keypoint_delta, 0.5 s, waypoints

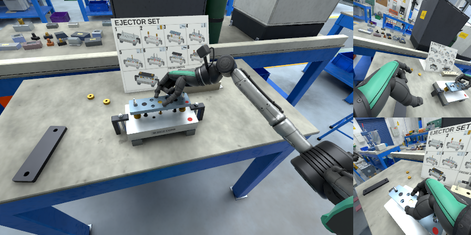R -37 348 407, -60 66 -45, -60 0 80, 19, tips 16 23 124, 15 71 125, 7 43 72, -10 40 64, -22 40 57. L -433 247 272, 79 54 28, 33 0 -94, 54, tips 15 0 124, 15 -93 126, 6 -44 74, -10 -40 66, -22 -39 60. Base. Head -15 39. Camera 478, 3 73 68, 100 -4 0

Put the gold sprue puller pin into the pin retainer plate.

R506481504486499519510499489t500516497i502487498m500500497r500500498l502500499 L500500500501500496498500505t500500500i500500500m500500500r500500500l500500500 B500500500 E500499
